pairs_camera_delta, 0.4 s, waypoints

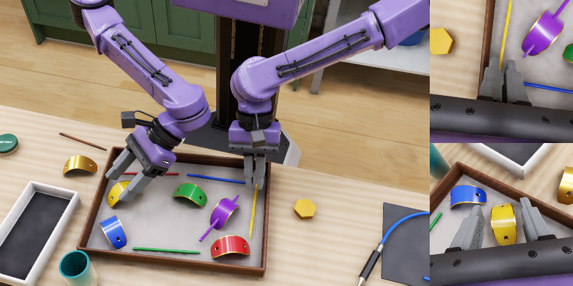R -189 83 869, -65 73 21, -54 -64 54, 53. L 81 77 879, 4 91 40, -98 -5 20, 10. Camera 768, 0 -64 -77

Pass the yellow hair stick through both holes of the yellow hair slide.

R: position x=+0 y=+11 z=+12 rotation rx=+0.0 ry=-0.1 rz=+0.0 | L: position x=+3 y=+16 z=+18
